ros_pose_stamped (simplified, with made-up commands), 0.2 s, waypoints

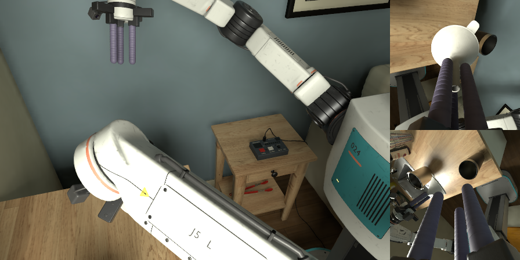R 638 -384 400, 16 46 -87, 17 -89 -43, 36. L 653 -77 268, -5 -54 -84, 34 -80 49, 16. Camera 639 335 740, -20 -75 -64, -97 26 0
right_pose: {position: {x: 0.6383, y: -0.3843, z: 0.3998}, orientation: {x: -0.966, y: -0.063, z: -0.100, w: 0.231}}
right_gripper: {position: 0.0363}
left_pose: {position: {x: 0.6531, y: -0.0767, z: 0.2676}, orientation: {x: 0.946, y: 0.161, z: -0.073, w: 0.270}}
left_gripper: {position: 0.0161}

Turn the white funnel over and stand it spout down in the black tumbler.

right_pose: {position: {x: 0.6497, y: -0.3719, z: 0.3999}, orientation: {x: -0.949, y: -0.076, z: -0.122, w: 0.282}}
left_pose: {position: {x: 0.6697, y: -0.0813, z: 0.2864}, orientation: {x: 0.919, y: 0.165, z: -0.093, w: 0.347}}
left_gripper: {position: 0.0000}
